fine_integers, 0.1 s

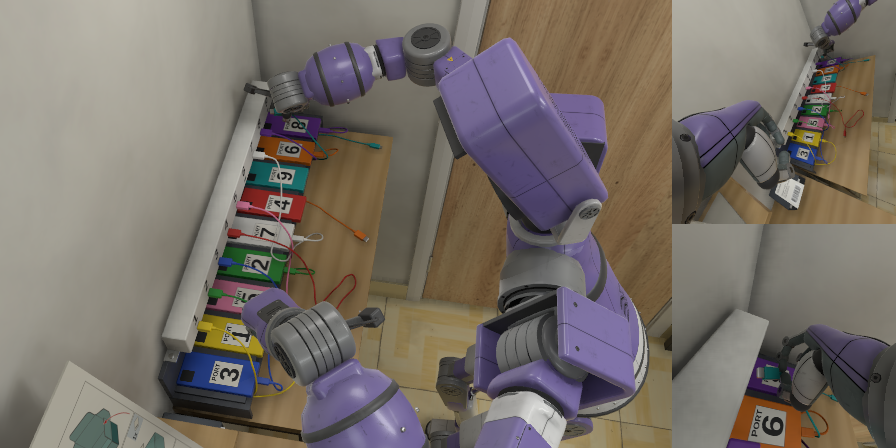R 552 -458 989, 18 -6 -98, -17 -98 3, 0, tips 15 38 107, 24 50 108, 7 45 63, -10 44 55. L 391 233 1265, 0 0 -100, -71 70 0, 5, tips 17 -32 106, 18 -62 108, 6 -43 74, -10 -41 66. Base. Camera 256 595 2078, 10 -57 -82, -98 -17 0
55179,-45835,98877,30675,-2617,2931,0,1541,3812,10702,2448,4982,10774,690,4471,6264,-1016,4369,5511,39133,23349,126482,12093,-28957,-3,502,1727,-3239,10589,1785,-6158,10804,626,-4324,7385,-1010,-4054,6629,0,0,0

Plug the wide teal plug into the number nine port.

55186,-45841,98887,30677,-2617,2936,0,1841,4312,10402,2048,4682,10574,690,4471,6364,-1016,4269,5711,39136,23348,126484,12093,-28958,-3,507,1776,-3234,10668,1741,-6137,10746,618,-4335,7406,-1008,-4054,6638,-2,2,0
